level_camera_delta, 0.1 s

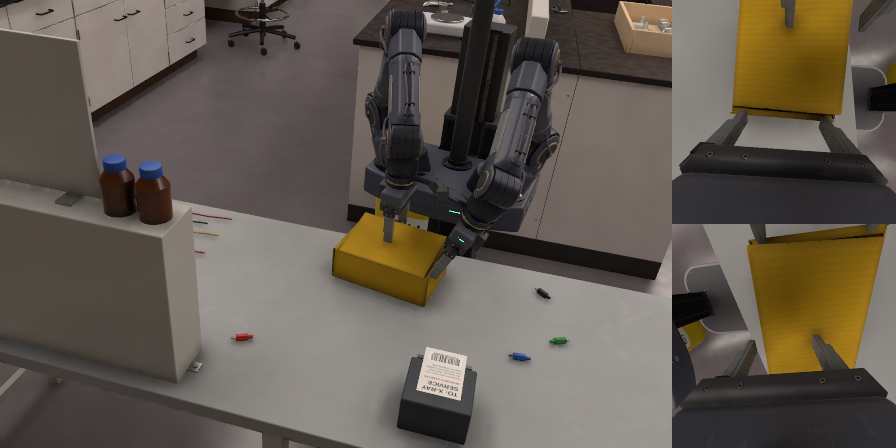R 182 787 1262, 3 100 6, -44 7 -89, 80. L 283 806 1165, -34 92 17, 44 0 90, 104. Base. Camera 893, 3 53 85, 100 -5 0

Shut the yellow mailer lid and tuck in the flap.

R500510500507500496499 L500505501499499499499 B500500500
